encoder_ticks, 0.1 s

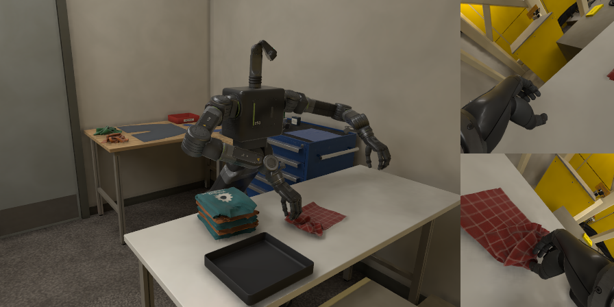R joints 70 52 -99 112 34 -48 61, 451 -172 848, 0 0 -100, 94 35 0, 17, tips 15 31 124, 21 63 125, 4 63 125, -13 64 122, -28 65 109. L joints 58 67 -63 111 50 -54 40, 511 301 982, 15 -1 -99, -97 16 -15, 41, tips 15 -19 125, 21 -75 125, 4 -75 125, -12 -76 121, -27 -78 109. Torso joints 342. Base. Camera 1322 -1121 1482, -77 57 -29, 59 81 2
2846,2645,921,3318,2437,1501,2745,17,15,31,124,21,63,125,4,63,125,-13,64,122,-28,65,109,2712,2814,1336,3316,2612,1433,2507,41,15,-19,125,21,-75,125,4,-75,125,-12,-76,121,-27,-78,109,342,0,0,2048

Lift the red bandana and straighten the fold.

2857,2649,922,3325,2453,1498,2732,22,15,28,124,21,65,125,4,65,125,-13,66,122,-28,68,109,2715,2810,1331,3300,2655,1459,2445,42,15,-18,125,21,-76,125,4,-76,125,-12,-75,121,-27,-78,109,342,0,0,2048
